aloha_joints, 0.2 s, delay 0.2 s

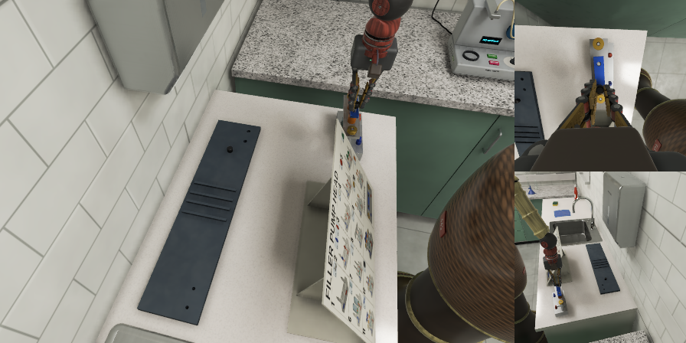R joints 28 11 36 103 -6 27 57, 460 -239 178, 1 -6 -100, -98 -18 0, 14. Torso joints 434. Base. Camera 480 479 779, 21 -56 -81, -94 -33 -1
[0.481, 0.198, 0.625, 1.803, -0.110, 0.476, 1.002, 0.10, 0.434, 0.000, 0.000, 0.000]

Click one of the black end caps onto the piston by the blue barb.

[0.477, 0.199, 0.628, 1.804, -0.111, 0.470, 1.007, 0.05, 0.434, 0.000, 0.000, 0.000]
